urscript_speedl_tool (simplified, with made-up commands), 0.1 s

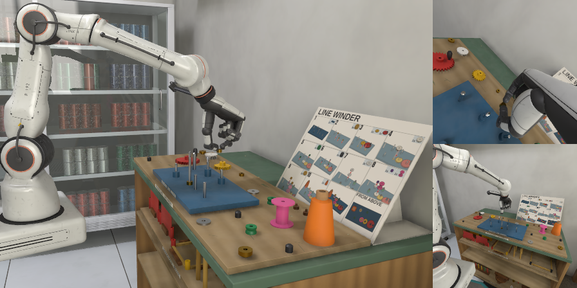R 19 269 1220, 1 100 1, 77 -2 64, 3, tips 25 48 155, 26 79 157, 10 64 89, -14 59 80, -31 59 72. Base. Camera 389, 0 20 98, 100 -2 0

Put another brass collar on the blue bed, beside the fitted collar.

speedl(in_tool([-0.100, -0.221, -0.050, 0.00, 0.00, 0.00]), a=5)
rq_move(255)
set_thumb([0.000, 0.000, 0.000])
set_index([0.000, 0.000, 0.000])
set_middle([0.000, 0.000, 0.000])
set_ring([-0.009, 0.015, -0.010])
set_little([0.000, 0.000, 0.000])
set_base([0.000, 0.000, 0.00])
